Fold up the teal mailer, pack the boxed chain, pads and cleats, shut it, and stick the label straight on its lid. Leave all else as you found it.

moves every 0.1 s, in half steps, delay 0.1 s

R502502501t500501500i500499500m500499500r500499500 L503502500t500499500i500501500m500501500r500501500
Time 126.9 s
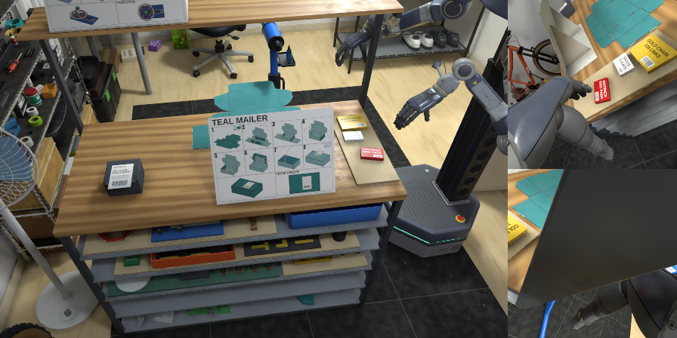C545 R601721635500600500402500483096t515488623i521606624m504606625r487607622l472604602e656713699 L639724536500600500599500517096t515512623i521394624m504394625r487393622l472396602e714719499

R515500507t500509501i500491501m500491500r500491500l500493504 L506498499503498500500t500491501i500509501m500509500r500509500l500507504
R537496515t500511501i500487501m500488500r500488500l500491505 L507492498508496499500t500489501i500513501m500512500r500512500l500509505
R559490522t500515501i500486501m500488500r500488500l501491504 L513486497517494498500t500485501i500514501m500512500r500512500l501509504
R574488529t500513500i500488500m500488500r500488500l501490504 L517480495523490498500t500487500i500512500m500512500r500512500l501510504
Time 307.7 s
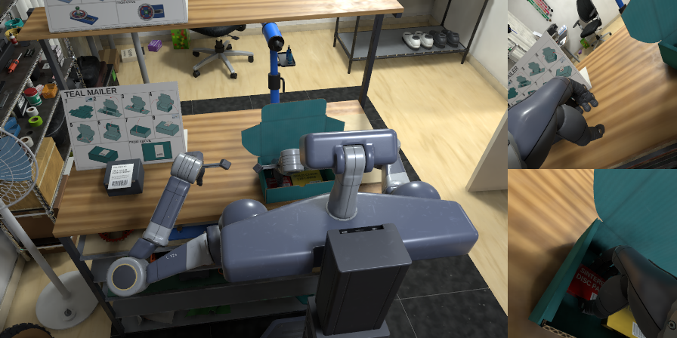C545 R516758493500600500483500599049t515514624i521578625m504578625r487578622l473588610e598713481 L452725470498599517512517402032t515477625i522430626m503430625r487429621l472428609e419717376

hold
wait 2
L504500498
hold
hold
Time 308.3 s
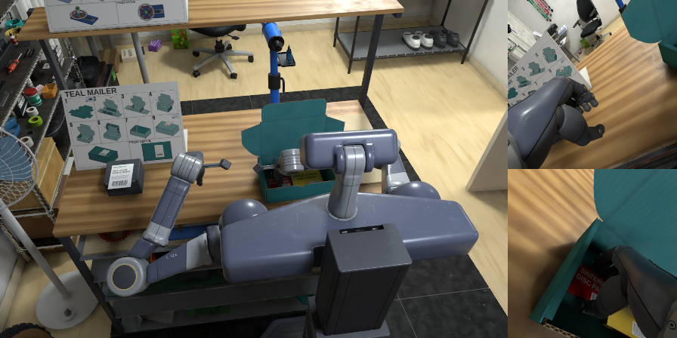C545 R516758493500600500483500599049t515514624i521578625m504578625r487578622l473588610e598713481 L452725470498599517512517402032t515477625i522430626m503430625r487429621l472428609e419717376

L503502497
hold
Rt499511498i499494499m500497499r501498500
Rt499500500i500499500m500499500r500499500l500501500
Rt500499500i500502500m500502500r500502500
Rt500498500i500503500m500503500r500503500l500503499
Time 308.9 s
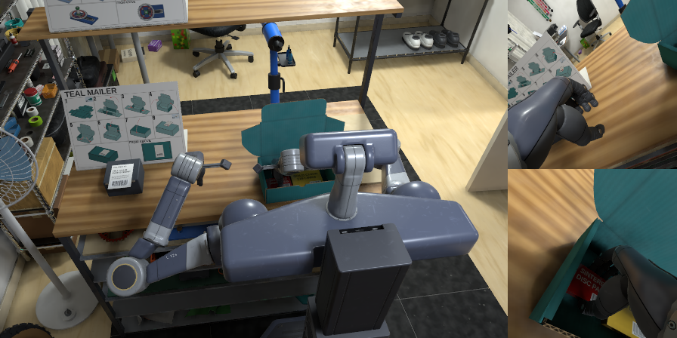C545 R516758493500600500483500599052t515512624i521579625m504579625r487579622l473589609e598713481 L452725469498599517512517402032t515477625i522430626m503430625r487429621l472428609e419717376

Rt500498500i500504500m500504500r500504500l500504499
Rt500496500i500505500m500505500r500506500l500505498
Rl500502499
Rt500498500l500501500
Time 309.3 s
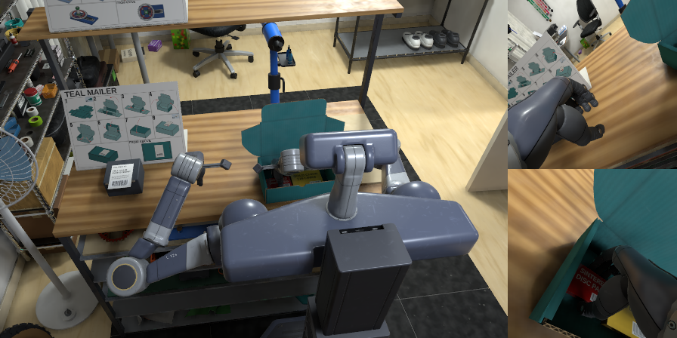C545 R516758493500600500483500599061t515509624i521584625m504584625r487585622l473591608e598713481 L452725469498599517512517402032t515477625i522430626m503430625r487429621l472428609e419717376

Rl499499500
Rl499499500
R501488498l500497501
R501466498
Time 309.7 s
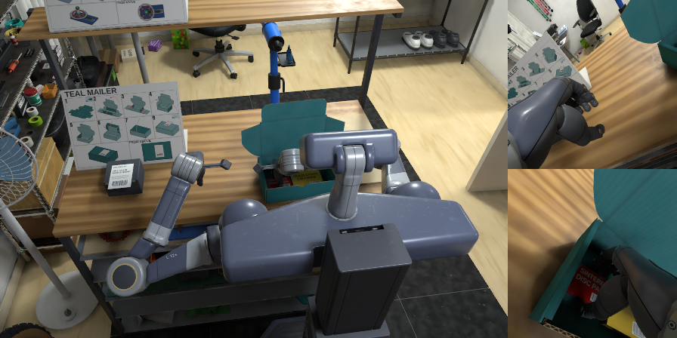C545 R516758493500600500483500599062t515508624i521585625m504585625r487586622l472590609e598713481 L452725469498599517512517402032t515477625i522430626m503430625r487429621l472428609e419717376

R503440497
R504418495l500499500e490448502
R515410497e503444500
R536420501500502500500e524456499
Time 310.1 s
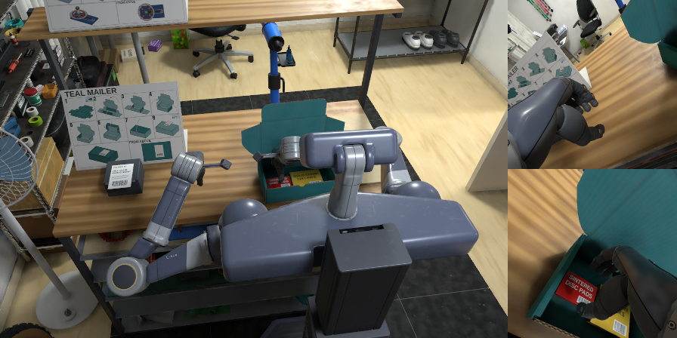C545 R516743493500600500483500599062t515508624i521585625m504585625r487586622l473588609e597707482 L452725469498599517512517402032t515477625i522430626m503430625r487429621l472428609e419717376

R562446506e552474496
R585476510e577494491
R599494511e594506483
R604500512e598508474
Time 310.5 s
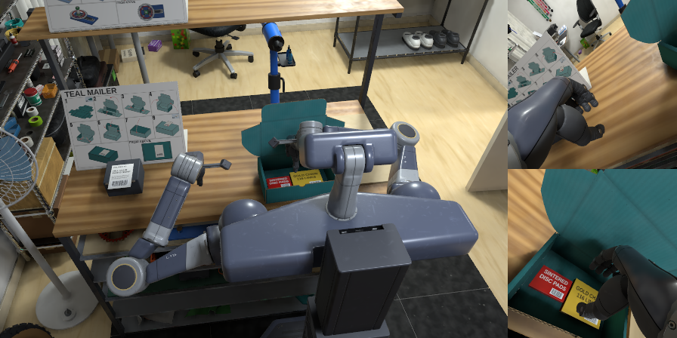C545 R534733495499600500484500599062t515508624i521585625m504585625r487586622l473588609e614703480 L452725470498599517512517402032t515477625i522430626m503430625r487429621l472428609e419717376

R602498514500502500500
R601498512
R601500512
R602500514e587516444
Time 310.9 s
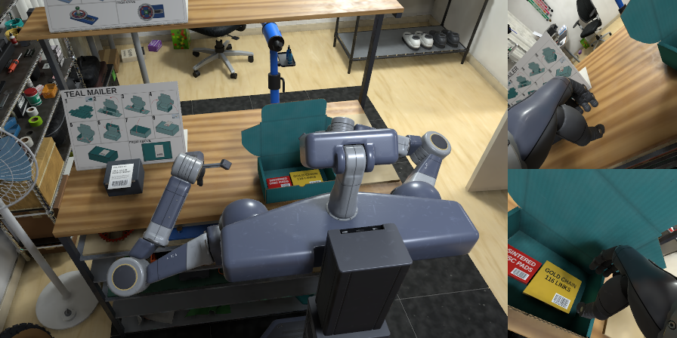C545 R556732498499600500485500599062t515508624i521585625m504585625r487586622l473588609e635707471 L452725469498599517512517402032t515477625i522430626m503430625r487429621l472428609e419717376

R602500514e586514436
R604500512500502500500e577516431
R602498514
R601498512
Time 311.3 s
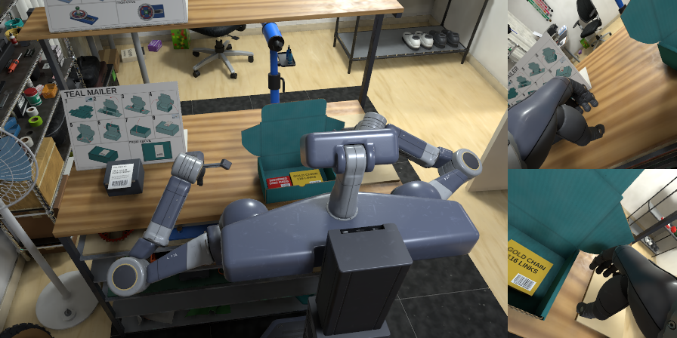C545 R578731501499600500486500599062t515508624i521585625m504585625r487586622l473588609e652713455 L452725469498599517512517402032t515477625i522430626m503430625r487429621l472428609e419717376

R600500517498502499500
R598502523498506499500e539514439
R580504542501508498500e521502465
R551508567501508498500e502496501
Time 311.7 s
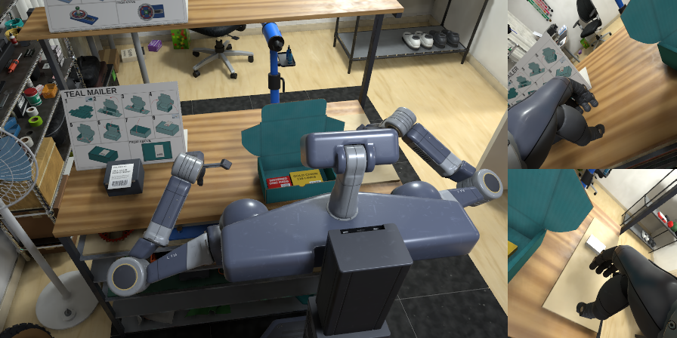C545 R597731506499600499489501599062t515508624i521585625m504585625r487586622l473588609e659717444 L452725469498599517512517402032t515477625i522430626m503430625r487429621l472428609e419717376

R517510586500508500500e481486536
R490508595
R477508598501504498500
R473508597 L500502497
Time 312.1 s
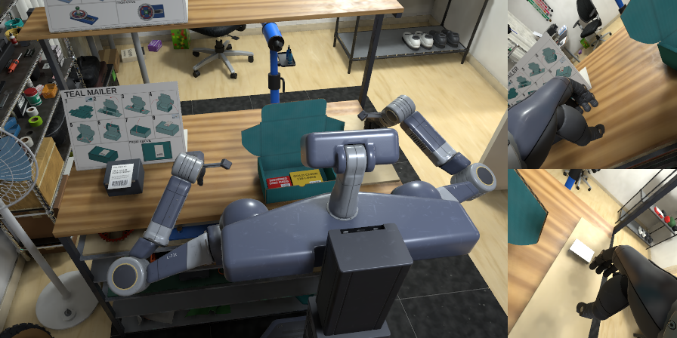C545 R600733525499600499493501600062t515508624i521585625m504585625r487586622l473588609e656716449 L452725470498599517512517402032t515477625i522430626m503430625r487429621l472428609e419717376

R471506595503502500500e445478564
R470506597503502500500e444472560
R478506575503502500500
R488502534
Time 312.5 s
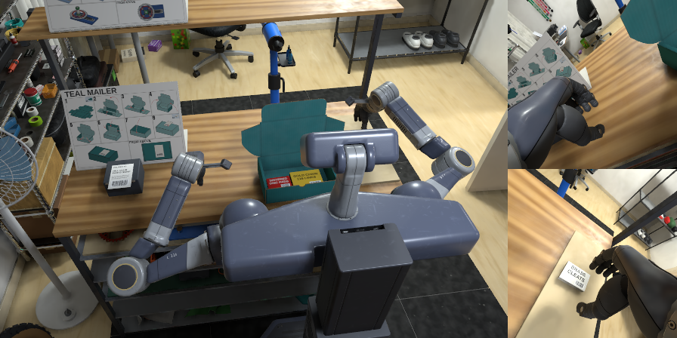C545 R594734546500600499495501600062t515508624i521585625m504585625r487586622l473588609e645712462 L452725470498599517512517402032t515477625i522430626m503430625r487429621l472428609e419717376

hold
hold
hold
R496544515t500493500i500508500m500508500r500508500l500507498
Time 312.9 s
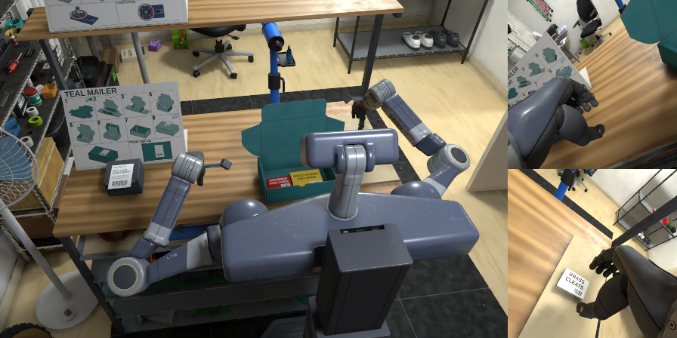C545 R594734548500600500495500600062t515508624i521585625m504585625r487586622l473588609e643711465 L452725469498598517512517402032t515477625i522430626m503430625r487429621l472428609e419717376

R492582529500502500500
R491584526t500494500
R496566515
R497552503503500500500e498520496
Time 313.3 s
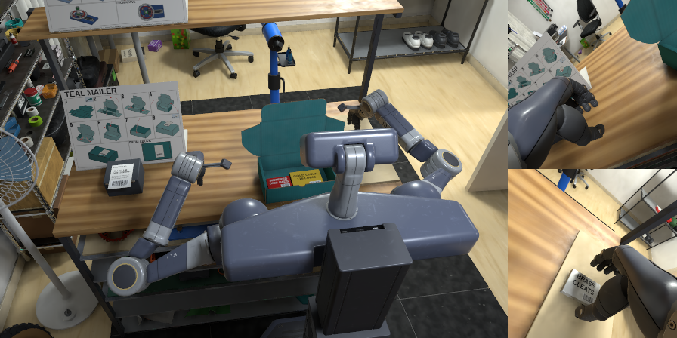C545 R592751554500600499496501600077t515501624i521593625m504593625r487593622l473595607e639720466 L452725470498599517512517402032t515477625i522430626m503430625r487429621l472428609e419717376

R500540497e500512497
R503522497e501504498
R501508498
hold
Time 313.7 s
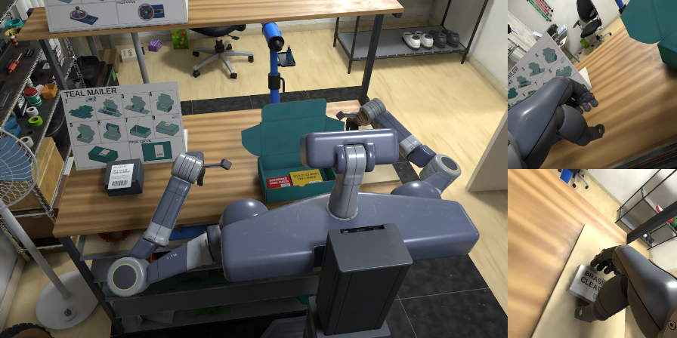C545 R592756554500600500496500600077t515501624i521593625m504593625r487594622l473595607e640722465 L452725469498599517512517402032t515477625i522430626m503430625r487429621l472428609e419717376

hold
Rt500504500i500495500m500496500r500496500l500496501
Rt500505500m500495500r500495500l500496502
Rt500505500i500495500m500495500r500495500l500496501
Rt500505500i500495500m500495500r500495500l500492501
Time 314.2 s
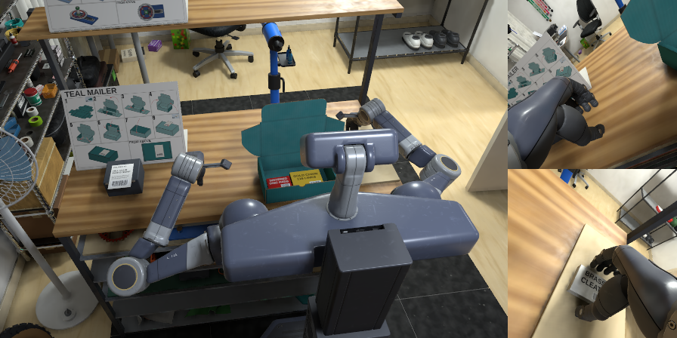C545 R592756554500600501496499600071t515503624i521589625m504590625r487590622l473591608e640722465 L452725469498599517512517402032t515477625i522430626m503430625r487429621l472428609e419717376

Rt500505500i500495500m500495500r500495500
Rt500504500i500495500m500495500r500495500l500494500
Rt500504500i500495500m500495500r500495500l500495500
Rt500504500i500495500m500495500r500495500l500495500
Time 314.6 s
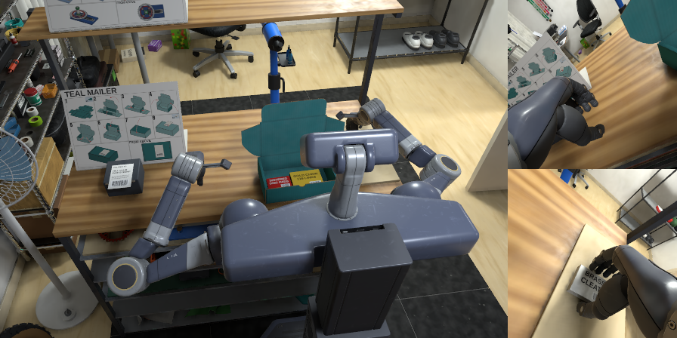C545 R592756554500600501496499600060t515509624i521583625m504584625r487584622l473583609e640722465 L452725470498599517512517402032t515477625i522430626m503430625r487429621l472428609e419717376

Rt500504500i500495500m500495500r500495500l500495500
Rt500504500i500495500m500495500r500495500l500495500
Rt500504500i500495500m500495500r500495500l500495500
Rt500504500i500495500m500495500r500495500l500495500
